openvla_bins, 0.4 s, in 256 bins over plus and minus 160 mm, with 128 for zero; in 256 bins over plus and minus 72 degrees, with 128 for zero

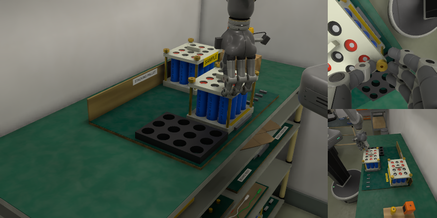R 203 -69 1130, -2 89 45, 25 44 -86, 21, tips 0 -24 176, 30 19 178, 0 20 178, -30 20 178. Base. Camera 623, 2 -89 -45

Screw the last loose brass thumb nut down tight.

127 127 128 127 195 162 7 128 138 124 128 125 126 128 124 126 128 125 126 128 128 128
